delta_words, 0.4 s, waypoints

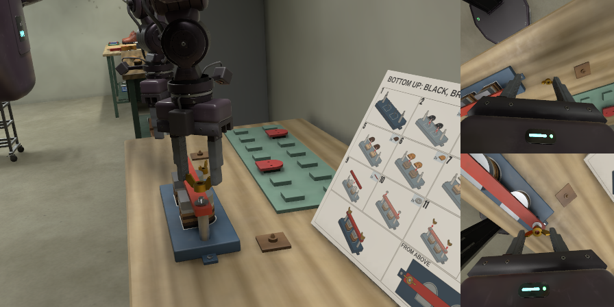R -67 261 696, 0 100 0, 88 0 -47, 51. L -167 273 1041, 1 100 0, 30 0 95, 66. Base. Camera 398, -2 31 95, 100 7 0

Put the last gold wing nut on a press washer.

R down 16 tipaway 0 close 10 L left 1 up 1 away 1 tipaway 0 B500500500
